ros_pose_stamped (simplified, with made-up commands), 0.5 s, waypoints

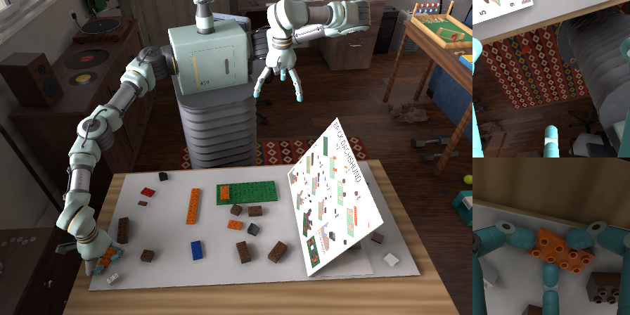R 593 -499 11, 0 0 -100, -86 50 0, 35, tips 0 -25 132, 22 12 132, -22 12 131. L 341 175 353, 0 0 -100, 0 -100 0, 142, tips 0 82 147, 71 -41 147, -71 -41 147. Base. Camera 1195 -185 906, -71 16 -68, 27 96 -5
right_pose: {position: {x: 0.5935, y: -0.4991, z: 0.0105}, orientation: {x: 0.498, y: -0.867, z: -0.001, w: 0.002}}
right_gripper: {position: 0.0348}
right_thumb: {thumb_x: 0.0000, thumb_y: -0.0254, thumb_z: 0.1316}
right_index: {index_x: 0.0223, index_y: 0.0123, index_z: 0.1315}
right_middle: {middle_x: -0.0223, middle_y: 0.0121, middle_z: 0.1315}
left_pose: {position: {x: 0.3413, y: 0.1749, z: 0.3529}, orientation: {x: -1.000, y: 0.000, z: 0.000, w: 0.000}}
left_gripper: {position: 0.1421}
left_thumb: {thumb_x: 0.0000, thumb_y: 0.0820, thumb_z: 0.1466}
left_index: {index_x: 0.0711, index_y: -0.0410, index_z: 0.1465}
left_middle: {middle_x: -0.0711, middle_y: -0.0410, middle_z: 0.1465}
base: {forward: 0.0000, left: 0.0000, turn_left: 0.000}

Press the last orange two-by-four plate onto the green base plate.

right_pose: {position: {x: 0.5876, y: -0.4730, z: 0.0421}, orientation: {x: 0.502, y: -0.865, z: -0.002, w: 0.003}}
right_gripper: {position: 0.0185}
right_thumb: {thumb_x: 0.0000, thumb_y: -0.0228, thumb_z: 0.1310}
right_index: {index_x: 0.0161, index_y: 0.0099, index_z: 0.1286}
right_middle: {middle_x: -0.0153, middle_y: 0.0105, middle_z: 0.1284}
left_pose: {position: {x: 0.3416, y: 0.1746, z: 0.3529}, orientation: {x: -1.000, y: 0.000, z: 0.000, w: 0.000}}
